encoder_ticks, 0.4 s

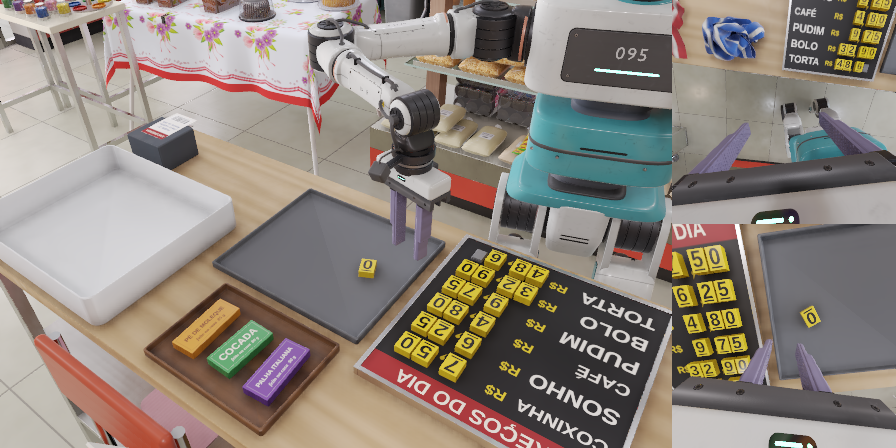R joints 89 65 -91 115 89 -89 81, 406 -297 916, 0 0 -100, -52 -86 0, 44. L joints 130 45 -82 122 -45 103 -95, 266 158 1159, 0 0 -100, 0 -100 0, 128. Torso joints 357. Base. Camera 1171 -112 1573, -73 -31 -61, -36 93 -5
3066,2792,1015,3360,3063,1037,2971,44,3529,2555,1117,3437,1533,3221,969,128,357,0,0,2048

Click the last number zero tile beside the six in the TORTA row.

3045,2829,1033,3280,3057,1037,3259,44,3529,2555,1117,3437,1533,3221,969,128,357,0,0,2048
